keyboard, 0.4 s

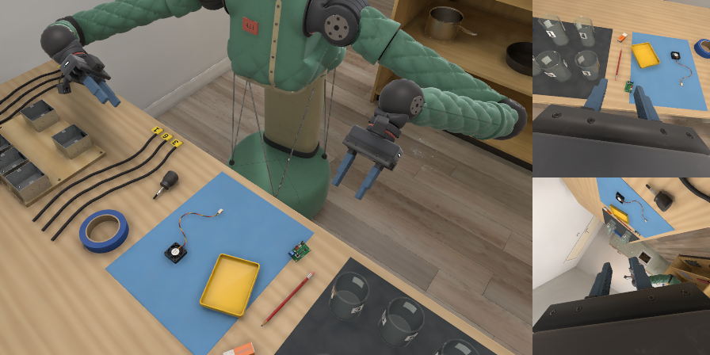R -384 617 774, 67 33 -67, 26 74 62, 35. L 174 652 528, -50 62 -60, -72 8 69, 48. Camera 847, 0 76 65, 100 0 0

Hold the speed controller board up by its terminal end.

R> d6 r1 w4 k2 q6 j9 L> a22 f39 s10 i5 e2 l4
